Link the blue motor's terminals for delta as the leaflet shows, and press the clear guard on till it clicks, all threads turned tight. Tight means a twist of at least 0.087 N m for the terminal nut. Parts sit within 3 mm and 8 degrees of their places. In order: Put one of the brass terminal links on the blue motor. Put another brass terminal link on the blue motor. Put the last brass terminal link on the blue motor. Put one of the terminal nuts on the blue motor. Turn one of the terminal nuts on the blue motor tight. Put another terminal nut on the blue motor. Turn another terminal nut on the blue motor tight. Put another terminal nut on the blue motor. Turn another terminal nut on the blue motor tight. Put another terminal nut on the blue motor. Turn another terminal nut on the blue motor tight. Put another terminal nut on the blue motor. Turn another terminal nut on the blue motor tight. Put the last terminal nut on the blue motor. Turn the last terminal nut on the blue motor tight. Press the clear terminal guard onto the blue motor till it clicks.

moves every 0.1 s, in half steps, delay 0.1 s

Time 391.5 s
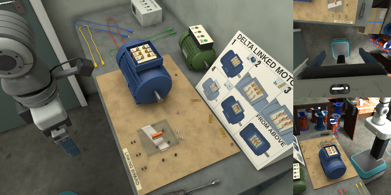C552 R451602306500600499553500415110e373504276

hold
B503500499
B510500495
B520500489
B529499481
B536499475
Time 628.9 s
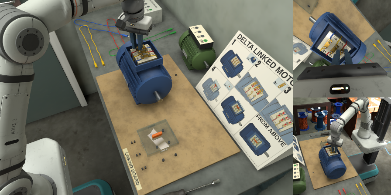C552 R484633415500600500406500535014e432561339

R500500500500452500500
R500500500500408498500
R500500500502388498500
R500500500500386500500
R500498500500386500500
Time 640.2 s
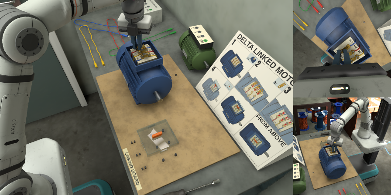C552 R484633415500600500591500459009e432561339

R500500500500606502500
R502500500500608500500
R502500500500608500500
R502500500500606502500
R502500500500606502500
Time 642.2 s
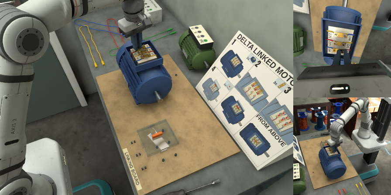C552 R484633415500600500420500440009e432561339

hold
hold
R500500500500514500500
R502500500500524500500
R500500500500518500500
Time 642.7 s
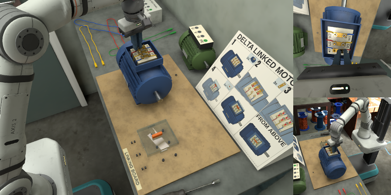C552 R484633415500600500417500444009e432561339

hold
hold
R500500500500502498510
R500500500500502500507
hold
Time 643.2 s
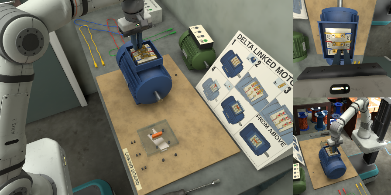C552 R484633415500600500413500451015e432561339

hold
R500496500
R500480498
R502466500
R510464501500494498500
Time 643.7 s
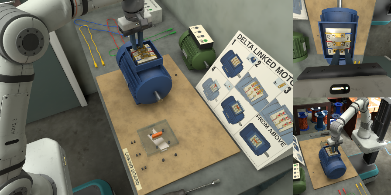C552 R484630415500600500413500451016e432561339

R522472504500486498500
R539484507500466500500
R551492510498444500500
R559498514498426498500
R561502516500414496500
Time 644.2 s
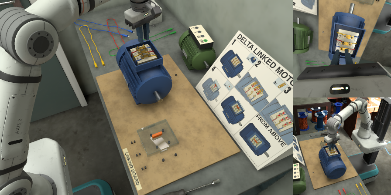C552 R494625417501600499433500426016e439567343

R561504514500410494500
R561506514500410494500
R561510514500408496500
R563514514500408496500
R559520516502408494500
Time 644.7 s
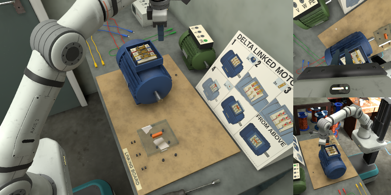C552 R511627421504600501512501401016e450580350

R553528516502408494500
R547536513502408496500
R539546513502410498500
R529552512504410498500
R521558511504408496500
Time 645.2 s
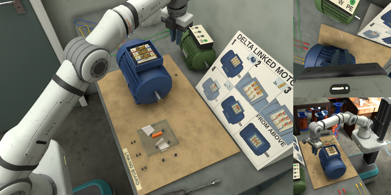C552 R523635424504600506579501438016e458593354

R511560509504410498500
R505562508504416498500
R500562504502438500500
R498560502502460500500
R498562504502480500500
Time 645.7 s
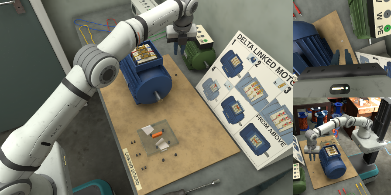C552 R526652426498600510599501511016e462598354

R498562504
R498562504
R498562504
R498556504
R498548504
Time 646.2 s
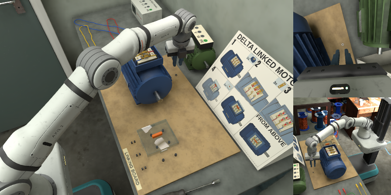C552 R525671428497599510598501520016e463602356

R500540502
R500532502
R500524502
R500516502
R500510500
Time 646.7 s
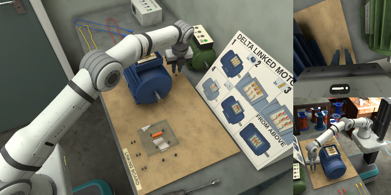C552 R525680429497599510598501519016e464605357

hold
R498502500
hold
hold
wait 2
R502502500500498500504
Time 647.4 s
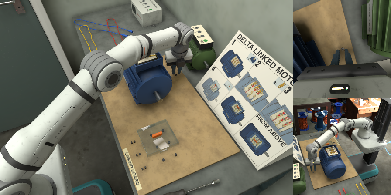C552 R525682429497599510598501519016e463605357

R502506500500496498500
R502510500
R500510500
R500510500
R500512500
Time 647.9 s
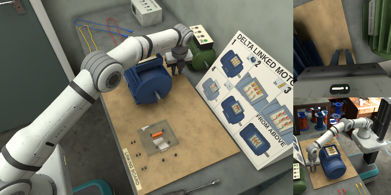C552 R525684429498599510598500521020e464606357

R500510502
R498508502
R498506500
R500506500
R500504500
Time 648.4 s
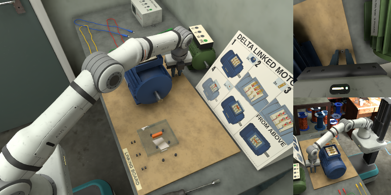C552 R525686429498599510598500521020e464607358

R500504500
R500504500
R500506500
R500500500
hold
hold
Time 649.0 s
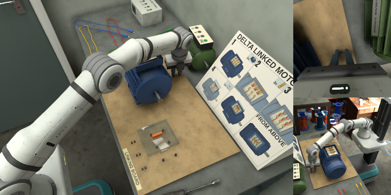C552 R525687429498599510598500521020e464607358

hold
hold
hold
R500500500500500500480
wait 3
R500498500
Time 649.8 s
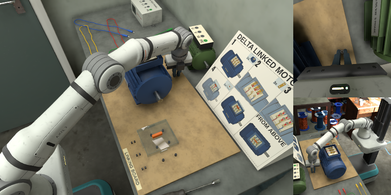C552 R525687429498599510598500521009e464607358

R500488498
R500476496
R500462496
R500452498
R500438498
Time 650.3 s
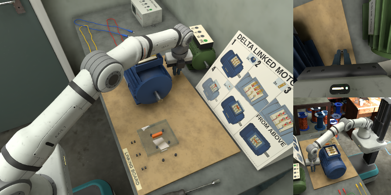C552 R525681428498599510598500521009e463604357

R500426496
R500418496
R500416498500498500500
R494416498500490500500
R488418495498480500500
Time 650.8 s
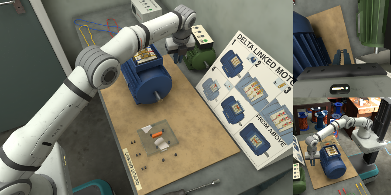C552 R525660428498599510597500523009e462599355

R475420492498458500500
R465424490500436500500
R455428487500422500500
R447434484500416500500
R441440482498414500500
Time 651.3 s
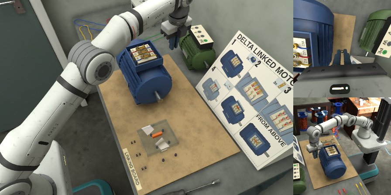C552 R518640426494599508578500563009e459593354

R437444482498412500500
R434448481500412500500
R432452479500412500500
R436464478500412500500
R443480484500414500500
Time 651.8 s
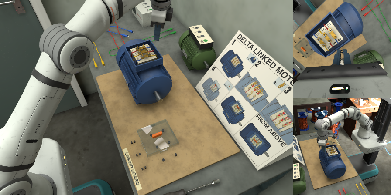C552 R501626421490599500505500600009e448578349

R457502487500424500500
R469520490500436500500
R484526495500460500500
R494520498500480500500
R500514498
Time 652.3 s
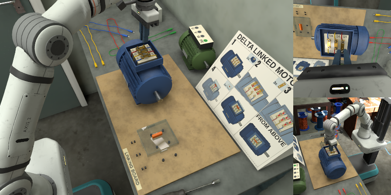C552 R490627418492599494445500584009e440570346

R500508500
R500502500
hold
R500500500
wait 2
R500502500
R500504500
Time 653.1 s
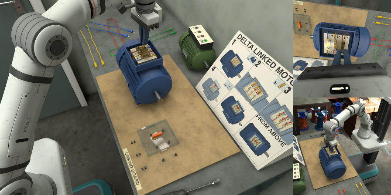C552 R490629417492599494442500582009e440570346

R500508502
R500508502
R500508502
R500508500
R500506500
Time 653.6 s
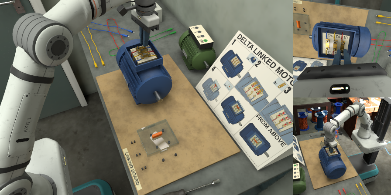C552 R490631418492599494442500582009e440570347

R500504500
R500504498
R500504498
R500500500
hold
hold
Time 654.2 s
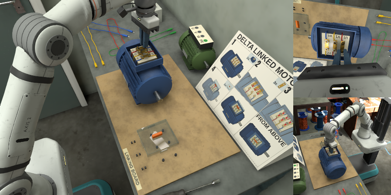C552 R490632418492599494442500582009e440570346

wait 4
R500500500500500500510
R500500500500500500506
hold
hold
hold
R500498498504500496500
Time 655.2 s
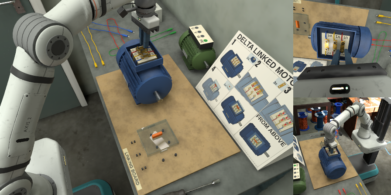C552 R490632418491599494442500582015e440570347

R498498498507500489500
R496498498507500487500
R498500498507500489500
hold
hold
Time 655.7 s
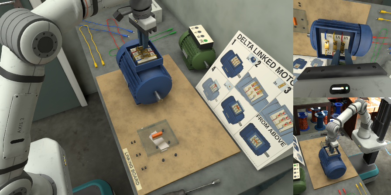C552 R490632417500600500442500582015e436565342

hold
R500500500500500500485
hold
hold
hold
R500498498500508500500
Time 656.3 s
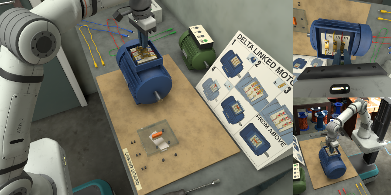C552 R490632418500600500442500582009e436565342

R500500500500550500500
R500500500500592500500
R500500500500612500500
R500500500500616500500
R500500500500616502500
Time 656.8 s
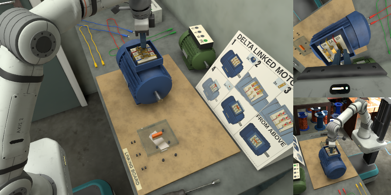C552 R490632418500600500508500600009e436565342

R500500500500614502500
R500500500500614502500
R500500500500616502500
R500500500500616502500
R500500500500616502500
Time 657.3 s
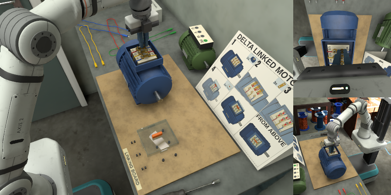C552 R490632418500600500596500528009e436565342

R500500500500616502500
R500500500498616500500
R500500500498616502500
R500500500500616502500
R500500500500614500500
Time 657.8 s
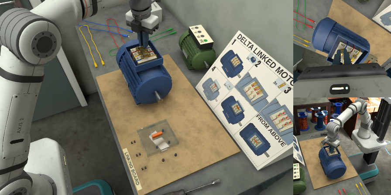C552 R490632418500600500569500427009e436565342

R500500500500614500500
R500500500502616502500
R500500500502616502500
R500500500500616500500
R500500500500616500500
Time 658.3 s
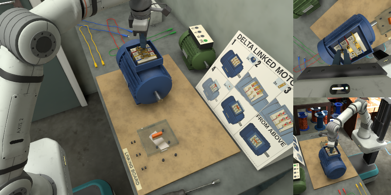C552 R490633418500600500478500403009e436565342

R500500500500616502500
R500500500500616502500
R500500500500614500500
R500500500500614500500
R500500500500616500500
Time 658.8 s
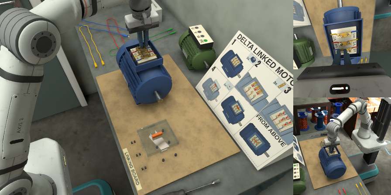C552 R490633418500600500403500475009e436565342

R500500500500608500500
R500500500500568500500
hold
hold
R500500500500500500500
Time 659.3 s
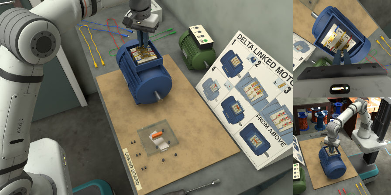C552 R490633418500600500407500537009e436565342

R500500500500500500510
R500500500500500500505
hold
hold
R500500500500492500500
R500500500500452500500
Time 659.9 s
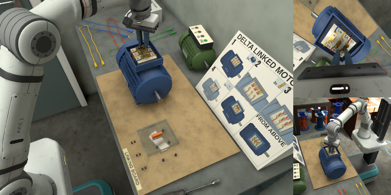C552 R490633418500600500406500535014e436565342

R500498500500408500500
R500498498500388500500
R500500498500386498500
R500500500500386498500
R498498500500384500500
